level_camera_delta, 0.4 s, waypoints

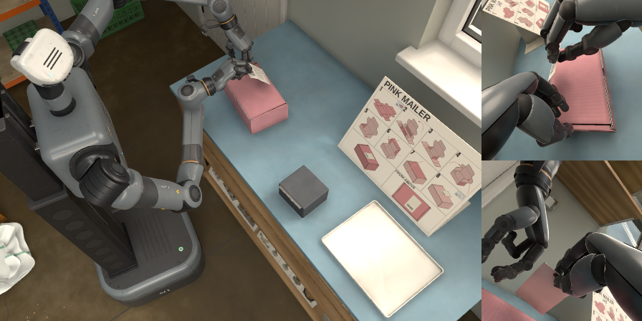R -58 1099 1015, 76 53 38, 46 -85 25, 0, tips 17 42 123, 24 55 124, 6 52 124, -14 43 57. L -91 1138 1107, -15 98 9, -82 -17 55, 20, tips 17 -29 123, 25 -65 124, 6 -65 125, -13 -40 67. Base. Camera 1288, -6 86 51, 100 7 0

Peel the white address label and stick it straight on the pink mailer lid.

R502510499500498500500t503518492i499489495m500488493r500500500 L500500499500500500501t500500500i500499500m500499499r500500499 B500500500
